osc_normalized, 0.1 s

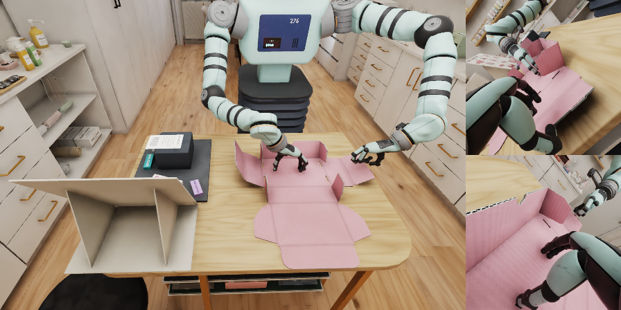R 489 -14 14, 2 1 -100, 0 100 1, 71, tips 14 -4 104, 18 79 105, 4 80 104. L 503 224 36, 0 -18 -98, 1 98 -18, 26, tips 13 -13 90, 13 -67 92, 5 -37 62. Base. Camera 1079 -215 565, -77 2 -64, 3 100 0

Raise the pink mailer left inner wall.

[0.000, 0.000, 0.000, 0.000, 0.000, 0.000, -0.69, 0.000, 0.000, 0.000, 0.000, 0.000, 0.000, 0.000, 0.000, 0.000, -0.002, 0.014, -0.053, -0.018, 0.000, -0.001, 0.31, 0.000, 0.001, 0.009, 0.000, 0.000, 0.000, 0.000, 0.000, 0.000, 0.000, 0.000, 0.000]
